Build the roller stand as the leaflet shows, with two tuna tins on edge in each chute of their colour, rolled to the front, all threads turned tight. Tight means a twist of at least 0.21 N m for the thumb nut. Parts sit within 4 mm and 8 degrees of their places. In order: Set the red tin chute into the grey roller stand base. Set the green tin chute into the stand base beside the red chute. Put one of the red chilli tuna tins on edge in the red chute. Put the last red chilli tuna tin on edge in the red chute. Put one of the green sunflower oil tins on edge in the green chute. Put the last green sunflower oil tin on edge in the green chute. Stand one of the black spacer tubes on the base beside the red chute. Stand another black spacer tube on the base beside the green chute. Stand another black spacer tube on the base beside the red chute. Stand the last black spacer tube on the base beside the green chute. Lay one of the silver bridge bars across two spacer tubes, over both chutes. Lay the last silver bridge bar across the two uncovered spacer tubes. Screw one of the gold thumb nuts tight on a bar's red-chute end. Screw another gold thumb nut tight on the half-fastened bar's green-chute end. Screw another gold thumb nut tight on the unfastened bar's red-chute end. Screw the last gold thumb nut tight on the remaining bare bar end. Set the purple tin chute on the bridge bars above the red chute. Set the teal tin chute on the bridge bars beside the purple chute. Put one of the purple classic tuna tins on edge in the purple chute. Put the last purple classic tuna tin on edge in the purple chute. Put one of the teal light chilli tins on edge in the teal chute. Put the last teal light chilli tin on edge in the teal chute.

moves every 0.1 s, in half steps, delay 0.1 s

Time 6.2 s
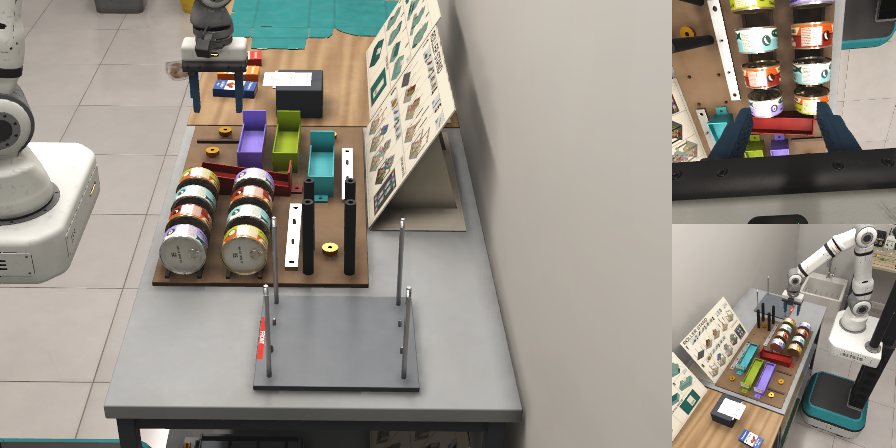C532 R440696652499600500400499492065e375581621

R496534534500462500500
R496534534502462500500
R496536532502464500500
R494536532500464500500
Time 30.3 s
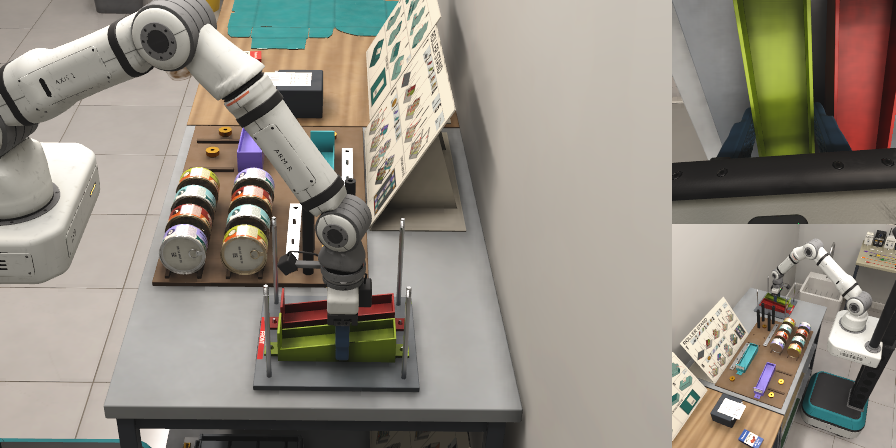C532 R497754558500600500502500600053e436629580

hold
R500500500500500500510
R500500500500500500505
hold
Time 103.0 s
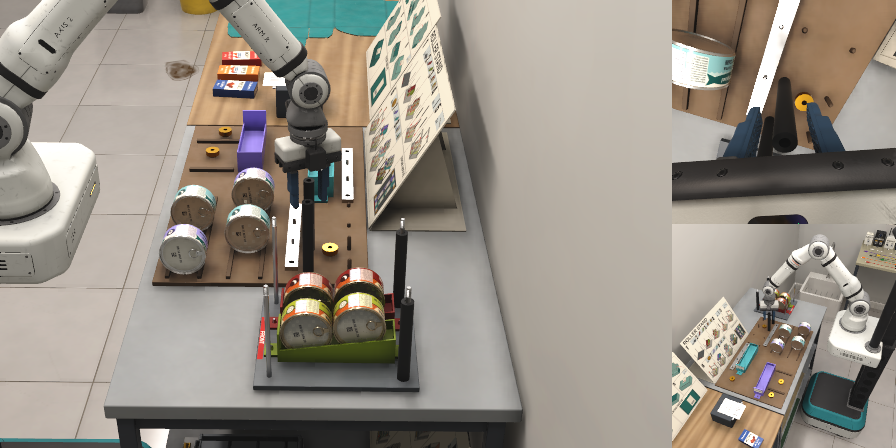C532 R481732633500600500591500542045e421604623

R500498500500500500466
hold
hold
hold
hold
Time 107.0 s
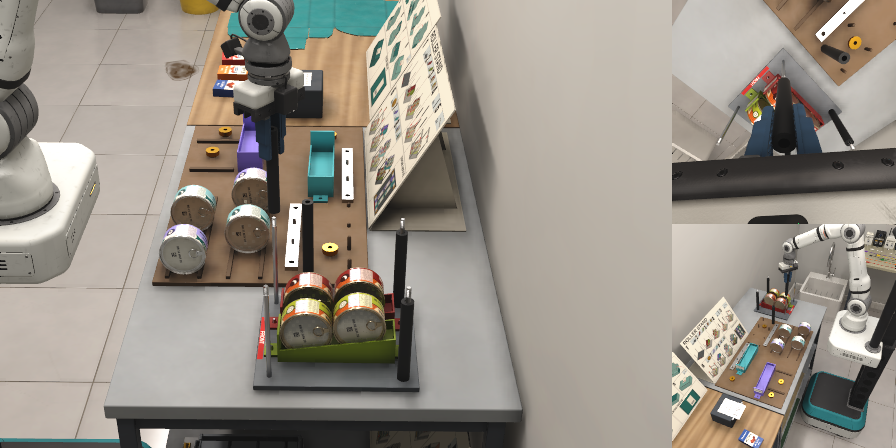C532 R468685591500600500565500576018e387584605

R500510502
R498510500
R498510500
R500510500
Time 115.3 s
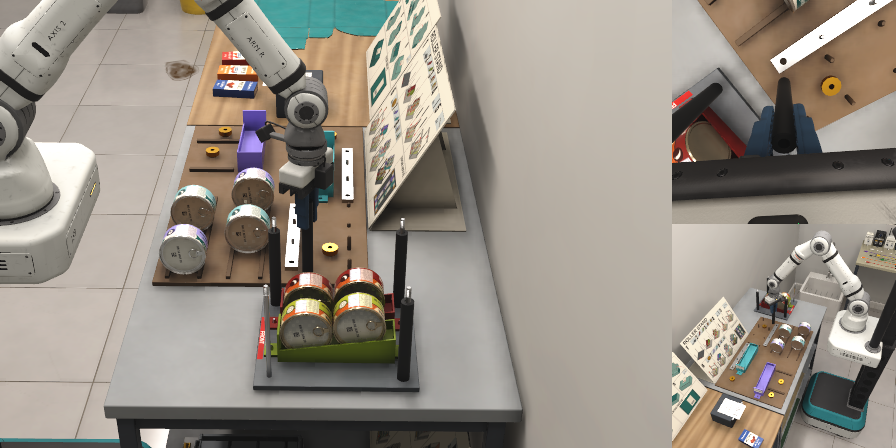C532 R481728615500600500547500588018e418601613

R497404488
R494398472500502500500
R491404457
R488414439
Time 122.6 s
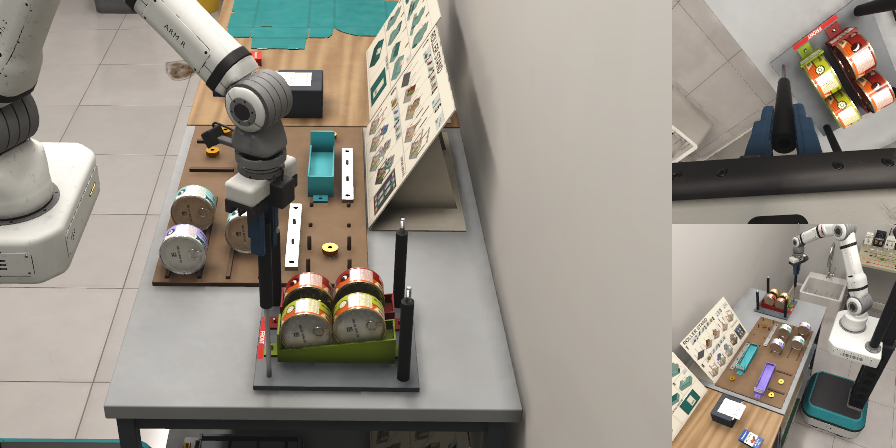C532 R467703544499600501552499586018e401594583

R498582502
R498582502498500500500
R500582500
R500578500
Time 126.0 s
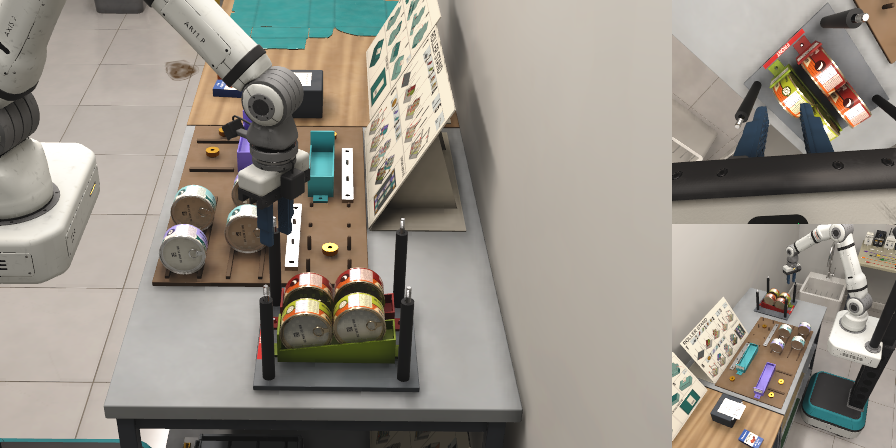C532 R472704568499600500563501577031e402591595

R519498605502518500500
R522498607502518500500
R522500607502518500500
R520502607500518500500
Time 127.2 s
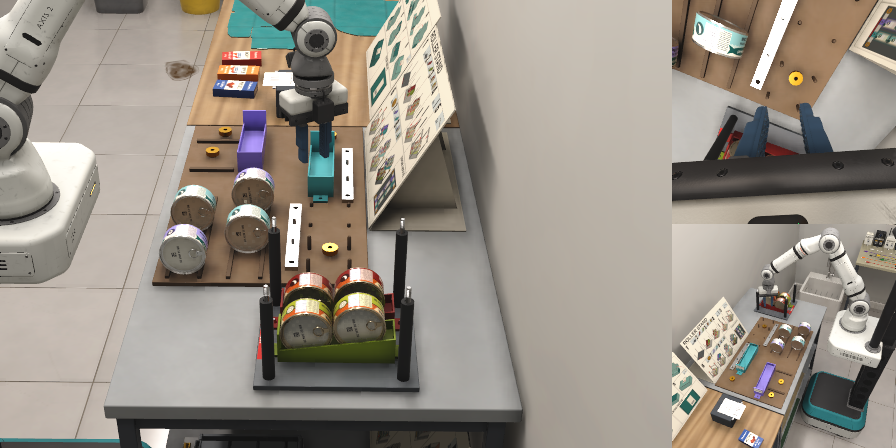C532 R485709637500600500589500546031e412597623

R519532601502516500500
R519534601500518500500
R519538599500518500500
R519542597502516498500
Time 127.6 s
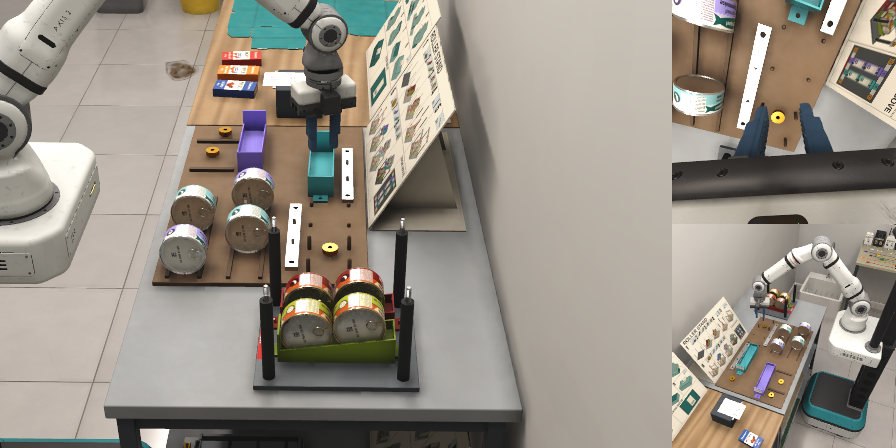C532 R489716659499600500594501534031e419606635

R519544597502516498500
R519544597500516500500
R519546595500516500500
R519546595502516500500
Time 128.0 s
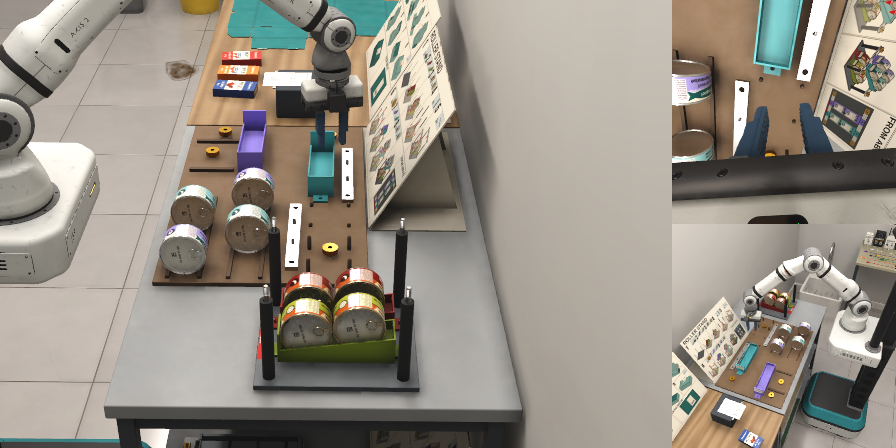C532 R493726680499600500598501522031e425617647

R517546595502516498500
R517546595500516498500
R519546595500516500500
R519546593502514500500
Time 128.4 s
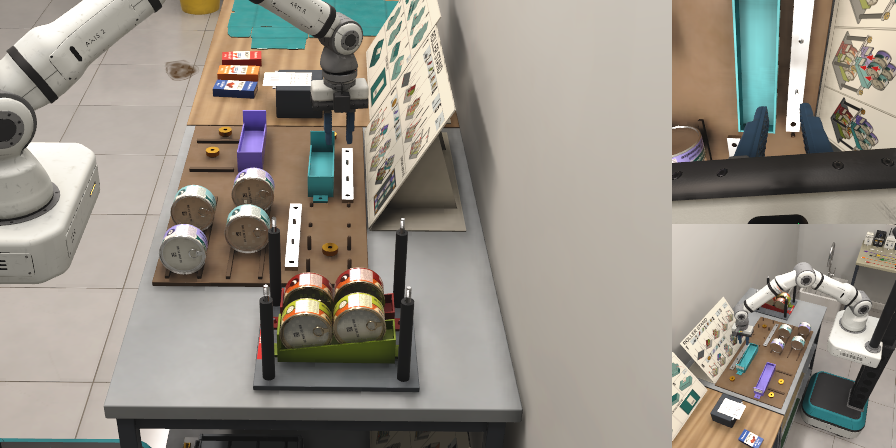C532 R497736701499600499600501510031e430634660

R516544587502514500500
R513534569502512498500
R509522547500508498500
R504510524
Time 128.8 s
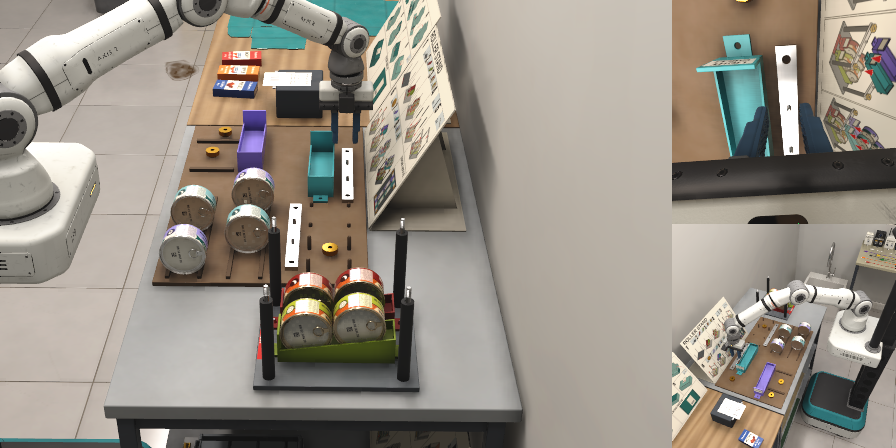C532 R500745718499600500600501500031e432650668

hold
R502500500502500500500
hold
hold
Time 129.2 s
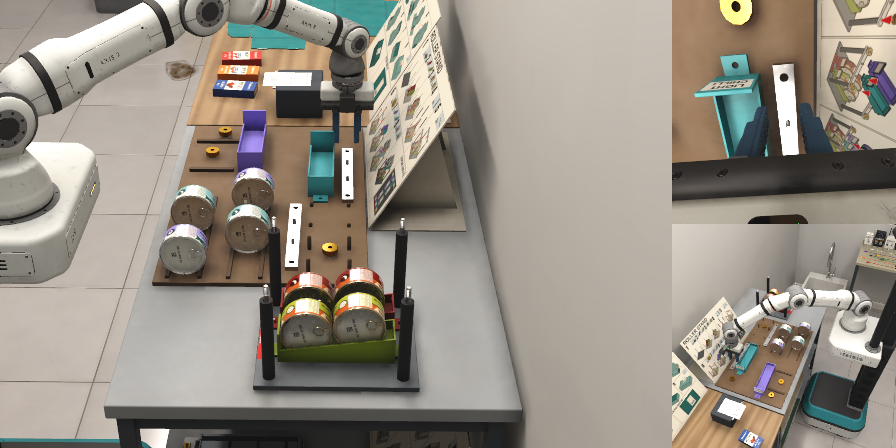C532 R500746720500600500600500499031e432651668

R502516500
R504532500
R504542500
R502538498
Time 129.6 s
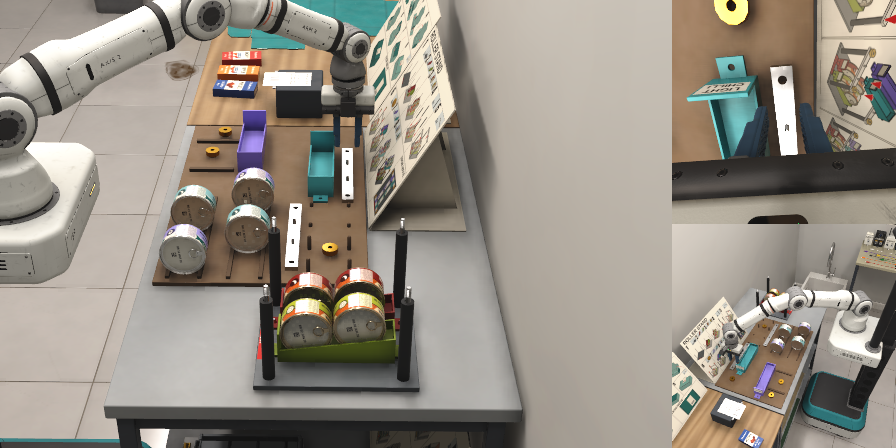C532 R501750720499600500600501499031e433656669

R500532494
R501524492
R503514488
R503504484
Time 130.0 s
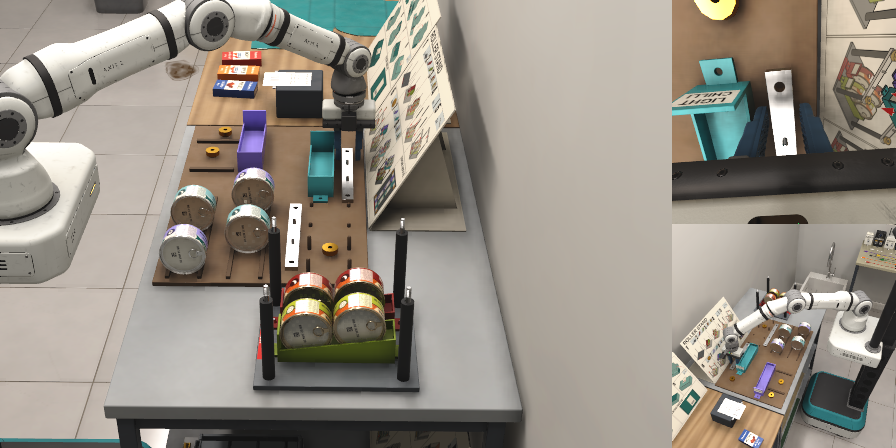C532 R501757718499600500600501499031e434659669

R502500478
R502500472
R501500464
R501500456
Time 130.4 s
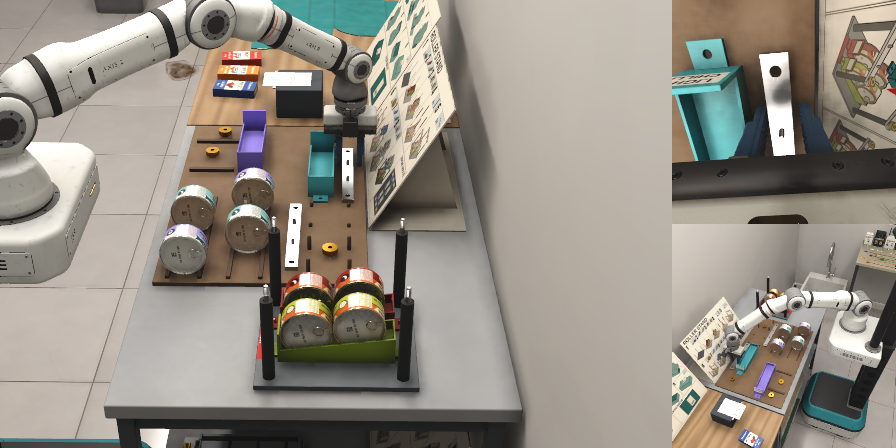C532 R502757713499600500600501499031e435654666

R499502456
R499500464
R499500480
hold
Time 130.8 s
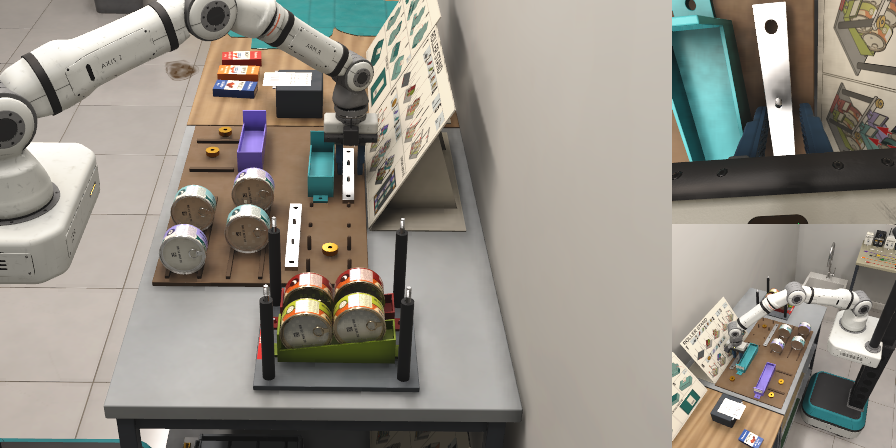C532 R502757705500600500600500499031e436650662

hold
R500500500500500500485
hold
hold
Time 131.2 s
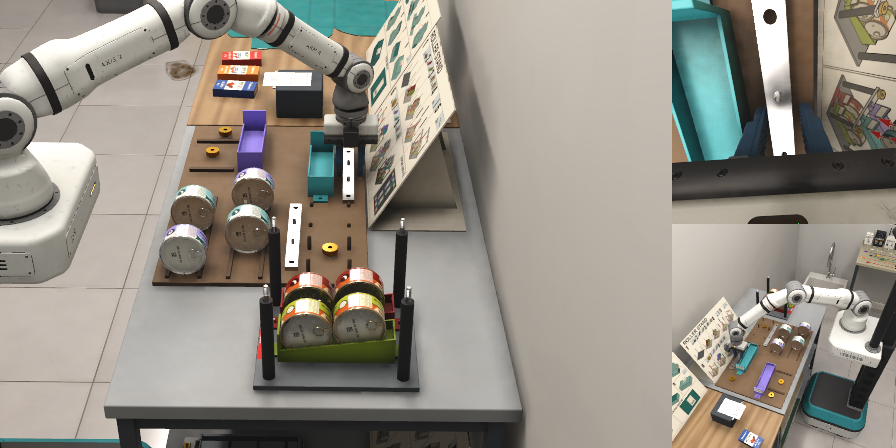C532 R502757704500600500600500499027e436650662

hold
hold
hold
R498500500500500500492
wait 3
R500480496
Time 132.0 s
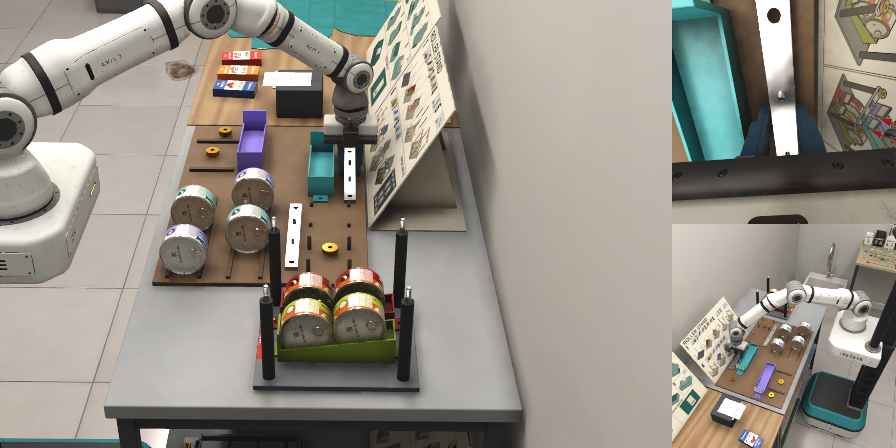C532 R502758704500600500600500499023e436650662

R501460488
R505446464
R510446437
R512442419
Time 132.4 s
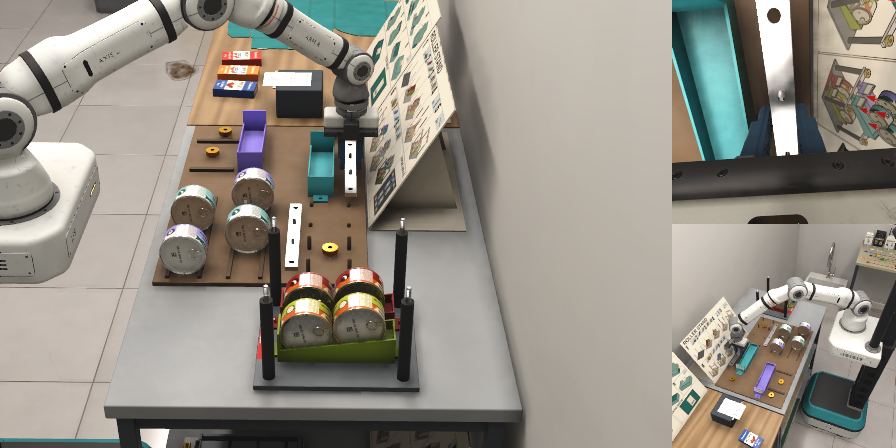C532 R502749699500600500600500499023e435640657

R512436411
R511434407
R511434407498500500500
R511436407
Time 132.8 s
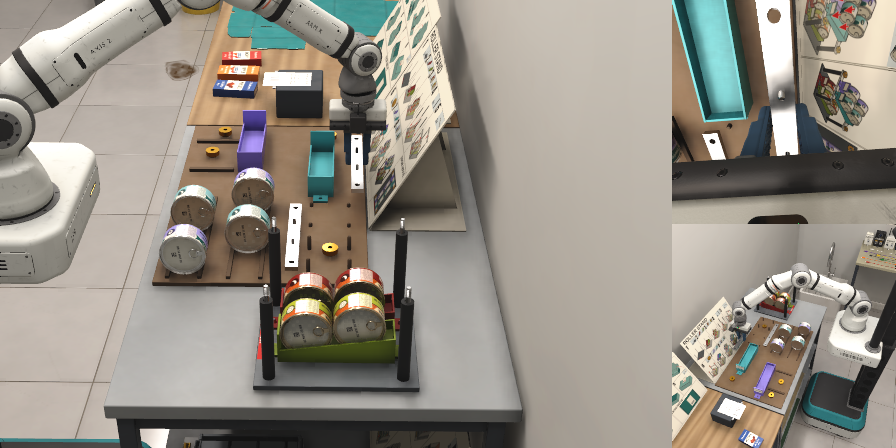C532 R505736680500600501600500499023e434627645

R511436407
R511438407
R511440405
R513444403
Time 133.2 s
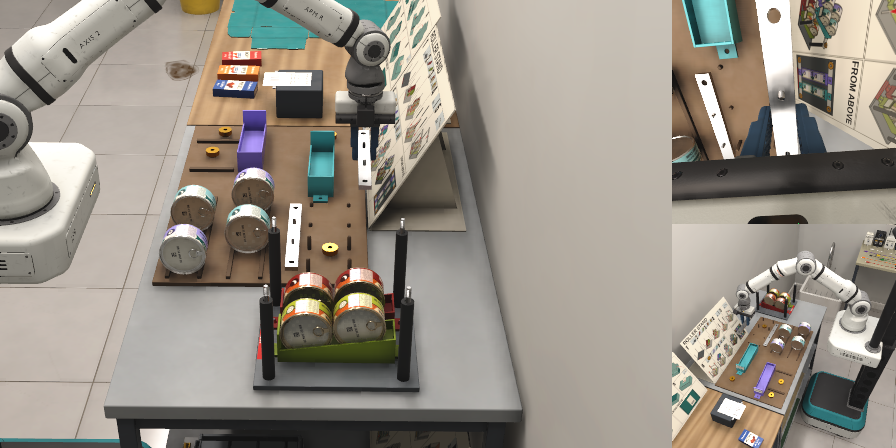C532 R508723659500600500600500499023e431618633

R513448401
R513456397
R515462395
R514466393
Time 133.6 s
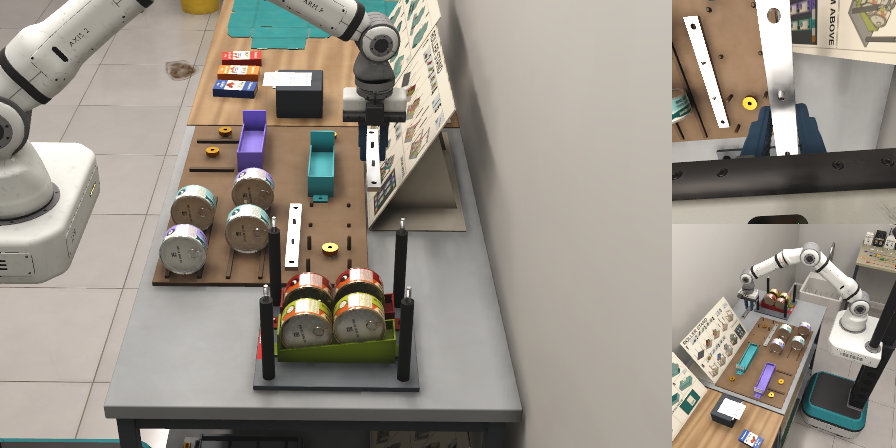C532 R511712637500600500600500499023e429613622

R514472393498500500500
R512478391
R514484389
R514490389
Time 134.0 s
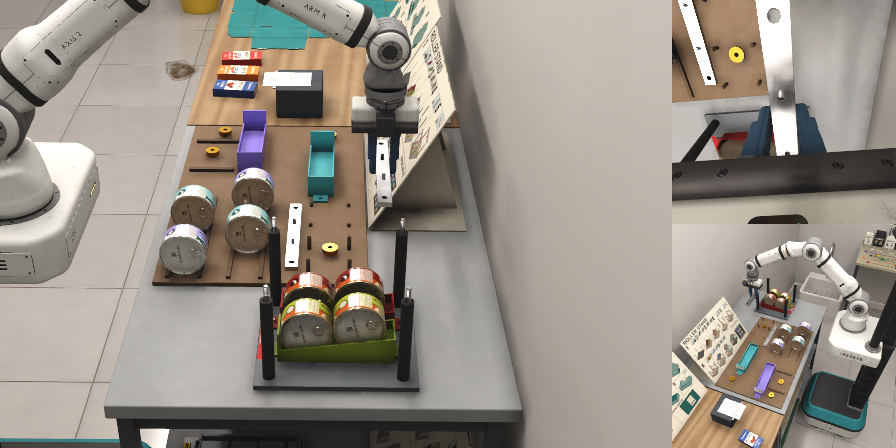C532 R515707614500600500600500499023e430612611

R514494389
R514496389
R512496389
R512496391
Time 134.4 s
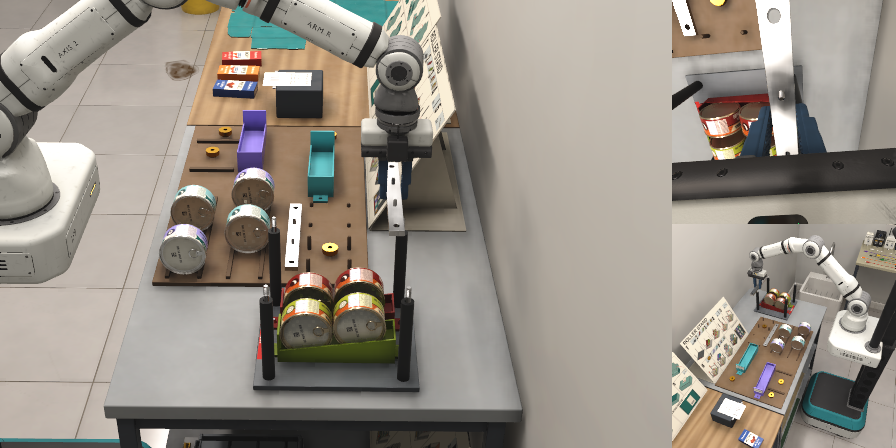C532 R518706589500600500600500499023e432616599

R513498399
R511508425
R505518454
R501524480
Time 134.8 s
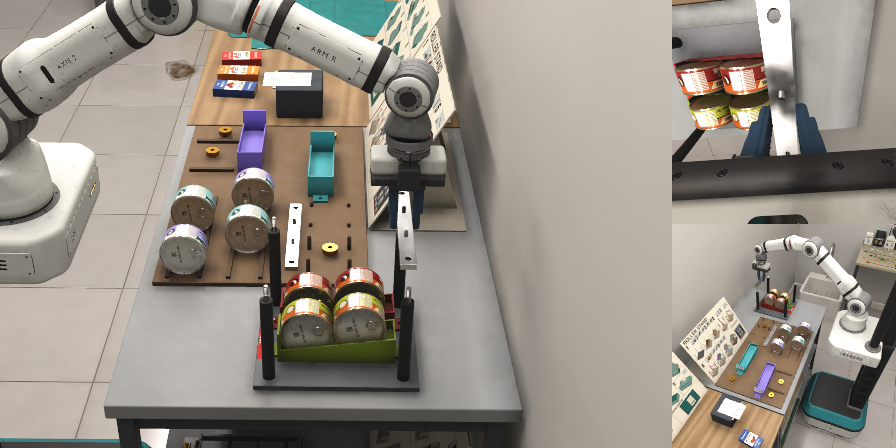C532 R521707570499600500600501499023e435622591

R500524494
R500518500
R500510502
hold
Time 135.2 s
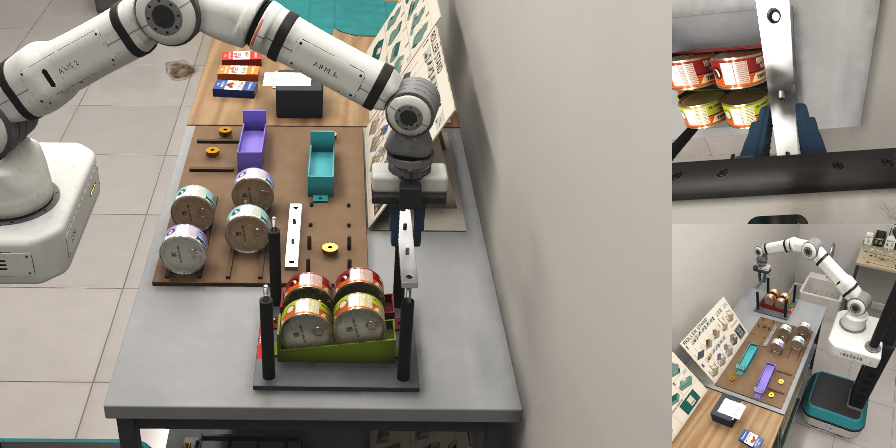C532 R521711569500600500600500499023e436624590

hold
hold
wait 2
R500504500
R500508500
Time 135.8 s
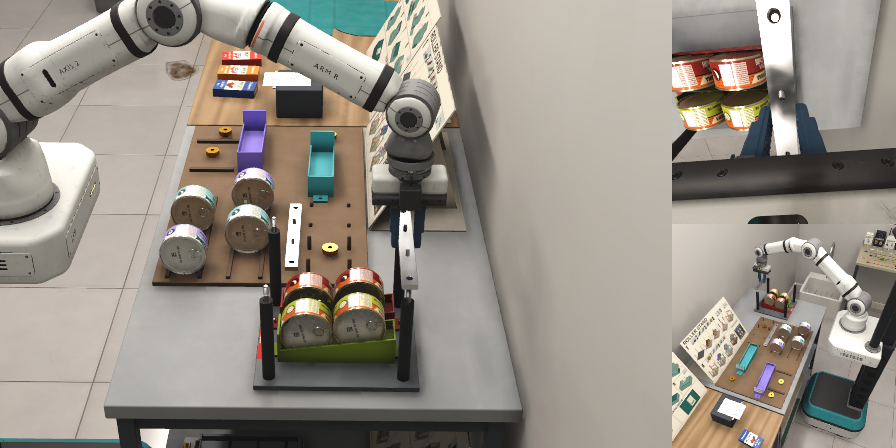C532 R521712569500600500600500499023e436624590

R500510500
R498508500
R498510500
R498510500
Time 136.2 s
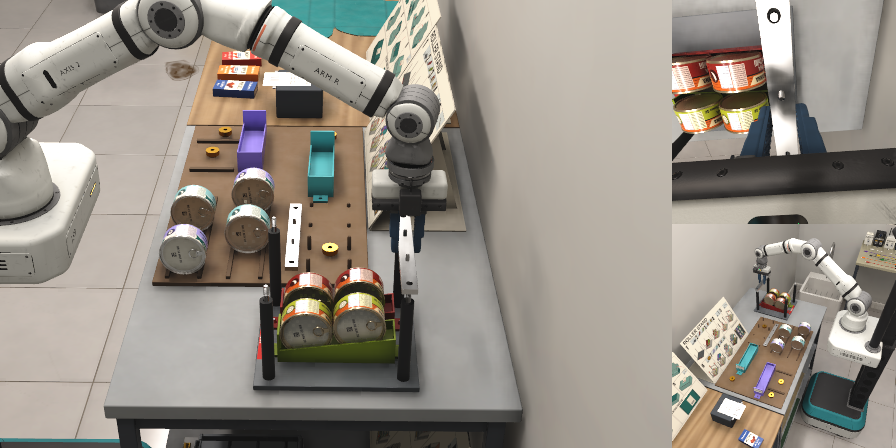C532 R521715569500600500600500499023e436625590

R500510500
R500508500
R500510500
R498510500
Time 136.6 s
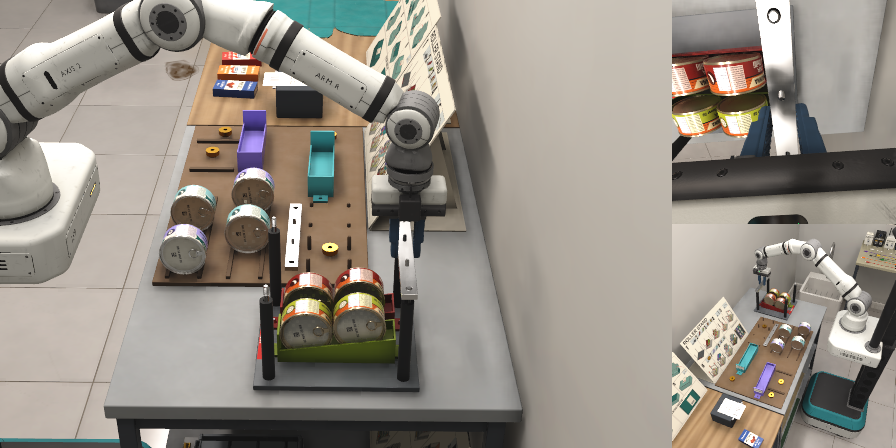C532 R521717569500600500600500499023e437626590

R498510500
R500510500
R500510500
R500508500
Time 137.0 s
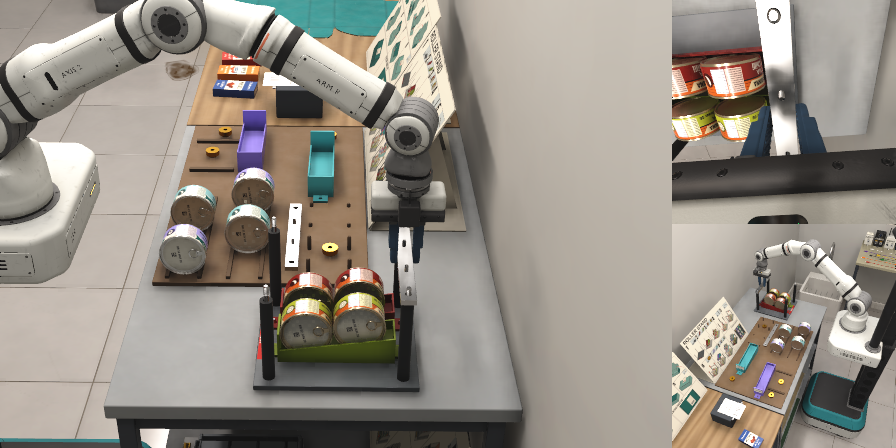C532 R521720569500600500600500499023e438627590

hold
hold
R500498500500500500500
hold
hold
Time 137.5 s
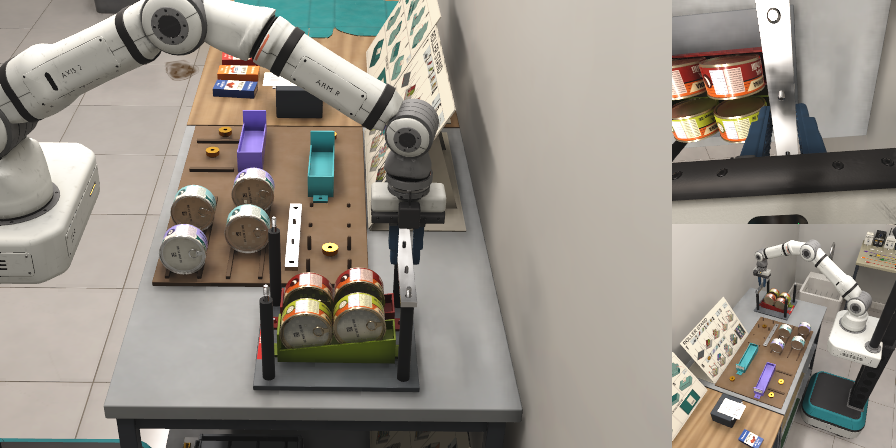C532 R521720569500600500600500499023e438627590

hold
R500500500500500500515
hold
hold
hold
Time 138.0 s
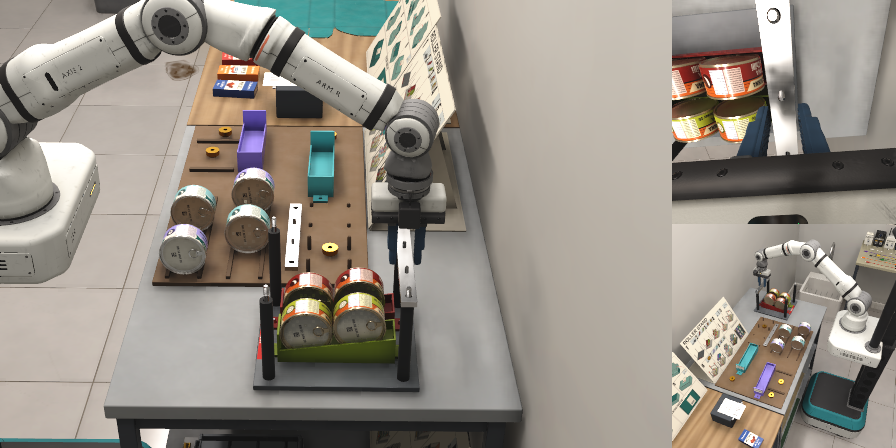C532 R521720569500600500600500499037e438627590

hold
hold
R498478500
R494458506
R484454529
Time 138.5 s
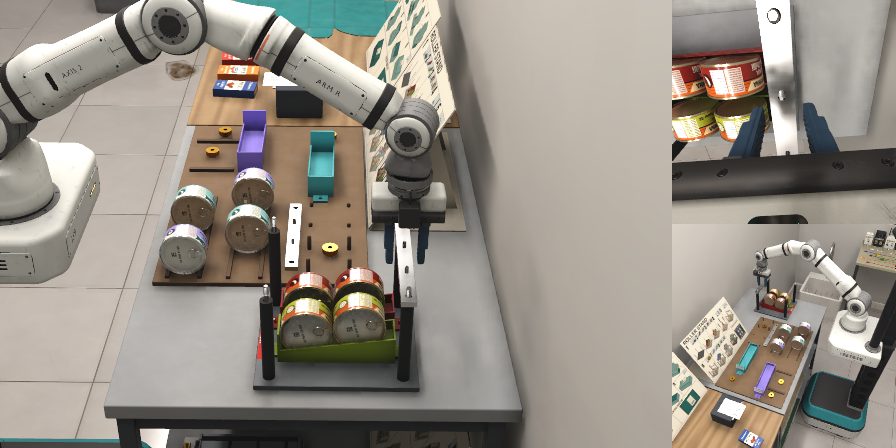C532 R521717569500600500600500499038e436624590

R470466554
R459480575
R452490588500500500508
R450494592
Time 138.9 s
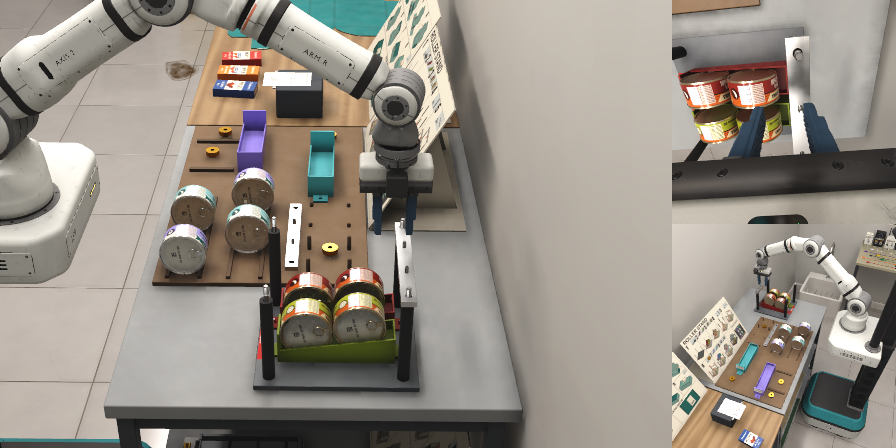C532 R514711582500600500600500499038e429613598

R450496592
R450500592
R450504592
R450508590
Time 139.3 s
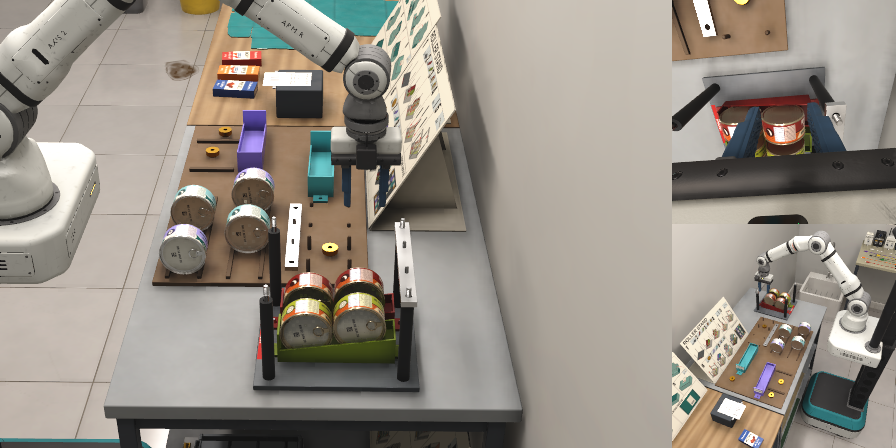C532 R503710602500600500600500499046e422604608

R450512590
R450520590
R452524590
R452528588
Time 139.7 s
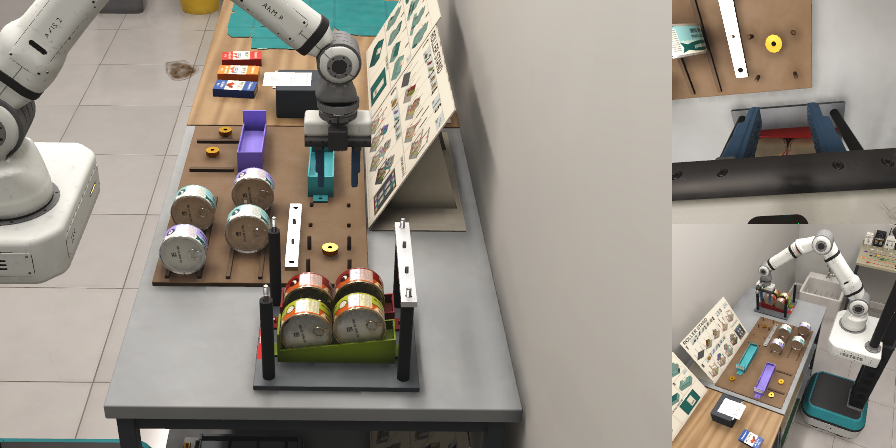C532 R492714621500600500600500499046e417600617

R452532588
R454536585
R454538583
R457550577
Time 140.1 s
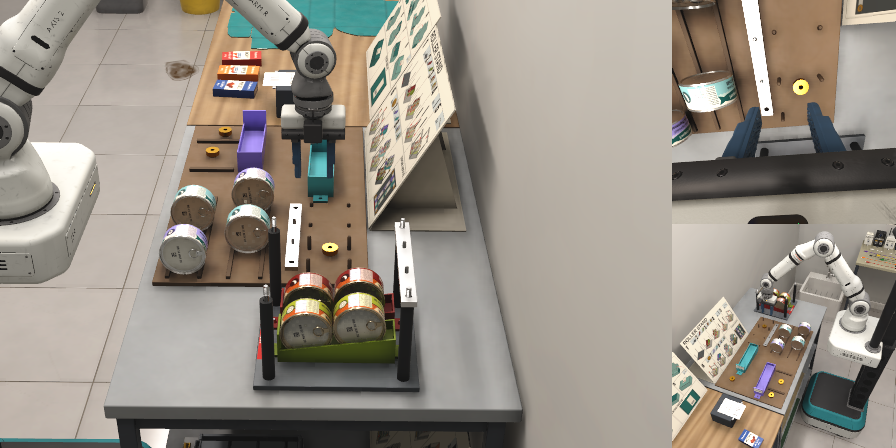C532 R481721640500600500600500499046e415600626

R463564569
R473580548
R484586529
R493572513
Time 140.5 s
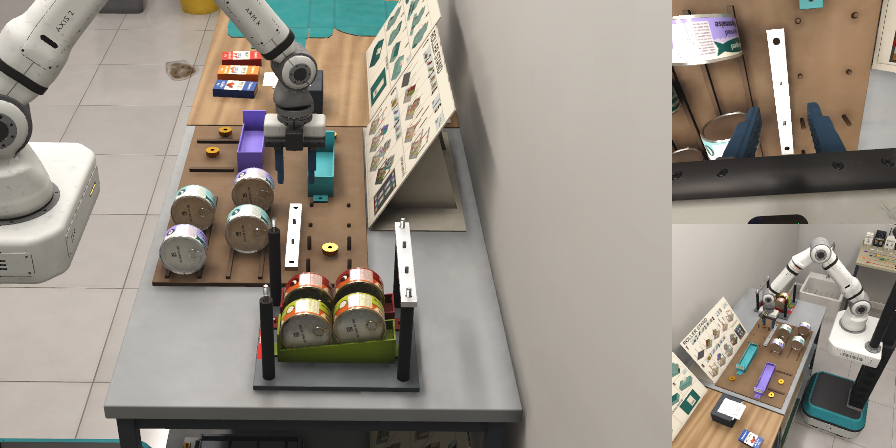C532 R474736653500600499600500499046e421607634

R498550504
R500524500
hold
hold
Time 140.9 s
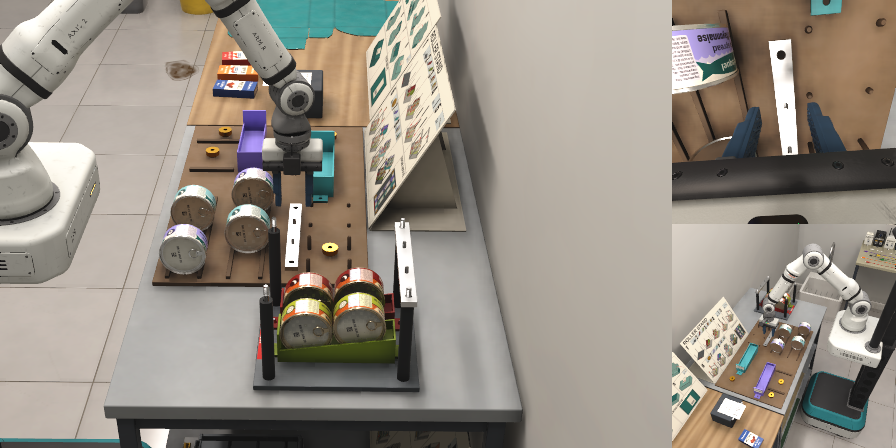C532 R474746654500600500600500499046e424611636

hold
hold
R499512486
R500526472
R499536462
